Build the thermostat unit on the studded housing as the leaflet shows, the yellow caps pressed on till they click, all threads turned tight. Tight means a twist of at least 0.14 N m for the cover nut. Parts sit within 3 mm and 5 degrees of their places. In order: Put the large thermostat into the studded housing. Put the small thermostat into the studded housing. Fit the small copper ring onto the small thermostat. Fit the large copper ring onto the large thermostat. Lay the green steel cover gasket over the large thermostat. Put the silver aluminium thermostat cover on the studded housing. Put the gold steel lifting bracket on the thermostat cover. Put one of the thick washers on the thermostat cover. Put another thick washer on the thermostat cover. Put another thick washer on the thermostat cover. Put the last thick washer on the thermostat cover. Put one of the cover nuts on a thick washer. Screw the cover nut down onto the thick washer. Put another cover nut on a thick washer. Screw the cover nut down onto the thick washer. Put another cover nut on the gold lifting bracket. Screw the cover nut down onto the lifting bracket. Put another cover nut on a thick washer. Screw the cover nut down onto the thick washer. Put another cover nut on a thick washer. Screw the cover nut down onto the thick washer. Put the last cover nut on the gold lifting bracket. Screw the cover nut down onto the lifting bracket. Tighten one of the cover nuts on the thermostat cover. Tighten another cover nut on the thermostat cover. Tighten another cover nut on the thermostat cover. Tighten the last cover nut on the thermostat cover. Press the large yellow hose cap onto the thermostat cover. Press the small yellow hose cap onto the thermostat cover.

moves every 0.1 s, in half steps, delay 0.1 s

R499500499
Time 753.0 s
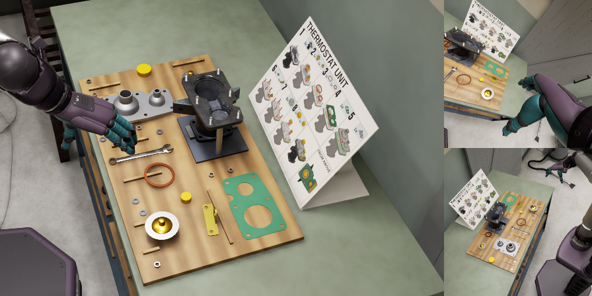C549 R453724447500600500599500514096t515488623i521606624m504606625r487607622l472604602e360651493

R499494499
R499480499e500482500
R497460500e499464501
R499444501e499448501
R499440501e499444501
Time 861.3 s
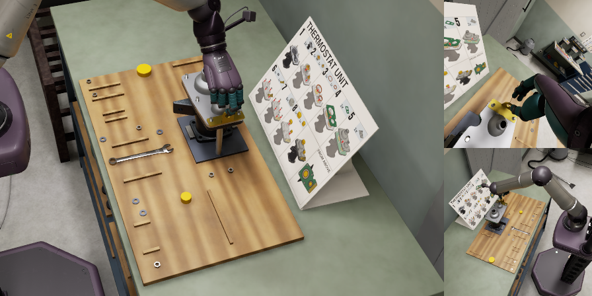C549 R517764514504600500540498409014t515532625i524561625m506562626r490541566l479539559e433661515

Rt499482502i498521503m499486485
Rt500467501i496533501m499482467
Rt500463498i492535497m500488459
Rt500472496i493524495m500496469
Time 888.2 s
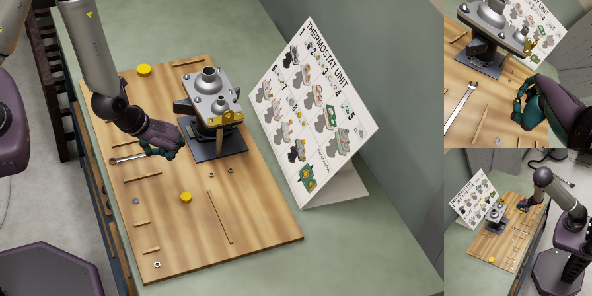C549 R482787502500600500598500518005t518533606i519560608m507545562r490543556l478542551e424656515

R550378602
R554386606
R560398614
R566422625
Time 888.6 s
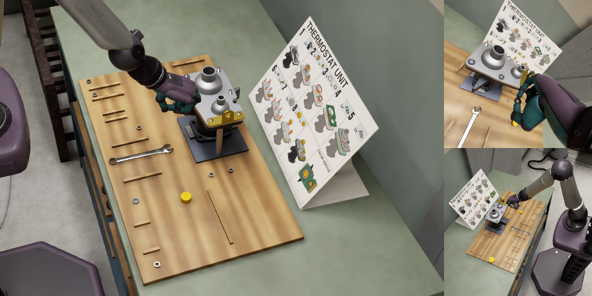C549 R491768520500600500598500518005t518533606i519560608m507545562r490543556l478542551e412646503

R569450637
R572476645e553532534
R571492649e564544552
R568512641
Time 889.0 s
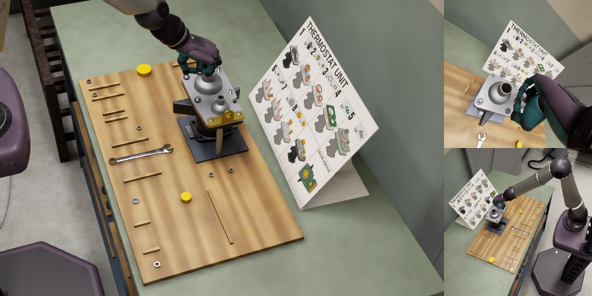C549 R501762540500600500598500518005t518533606i519560608m507545562r490543556l478542551e416647503

R559536621
R542562589
R524580550
R510572518
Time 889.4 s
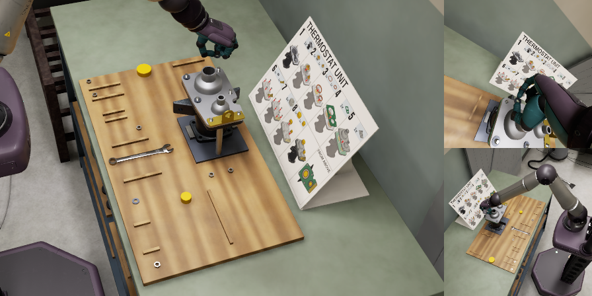C549 R511770561499600500598501518005t518533606i519560608m507545562r490543556l478542551e429659517

R501546501
hold
hold
hold
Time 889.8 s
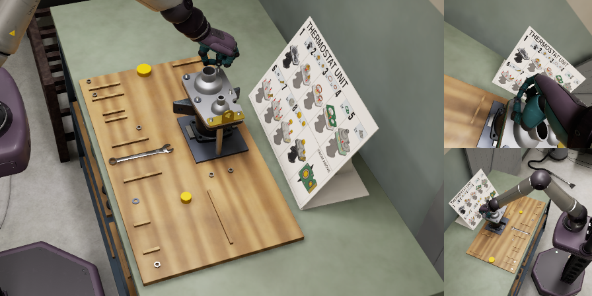C549 R512776561500600500598500518005t518533606i519560608m507545562r490543556l478542551e430663521

hold
hold
Rt501505498i500494496
R498498496
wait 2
